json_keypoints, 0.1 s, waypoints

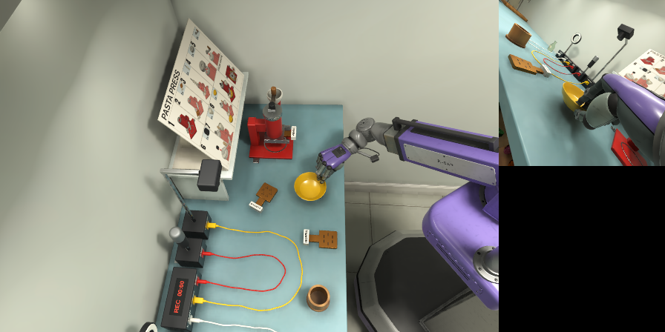R 461 292 834, -3 53 -85, -5 85 53, 0, tips 15 41 122, 23 55 121, 6 55 122, -8 28 68, -16 30 59. Base. Camera -31 706 1992, 50 -16 -85, -48 -87 -12
{"arm": {"points": [464.0, 228.5, 935.5, 461.4, 283.3, 828.3, 460.3, 300.3, 838.8], "thumb": [14.7, 40.8, 121.5], "index": [23.5, 55.0, 121.2], "middle": [5.8, 54.8, 122.4], "ring": [-8.1, 28.2, 67.7], "little": [-16.3, 30.0, 58.5]}, "base": [0.0, 0.0, 0.000]}

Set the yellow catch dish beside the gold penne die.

{"arm": {"points": [466.4, 317.0, 969.3, 480.2, 362.8, 858.8, 483.8, 380.1, 868.3], "thumb": [17.1, 60.4, 112.6], "index": [21.6, 45.9, 117.6], "middle": [5.6, 45.4, 117.7], "ring": [-8.2, 27.8, 65.6], "little": [-15.6, 30.0, 58.4]}, "base": [-0.2, 0.0, 0.000]}
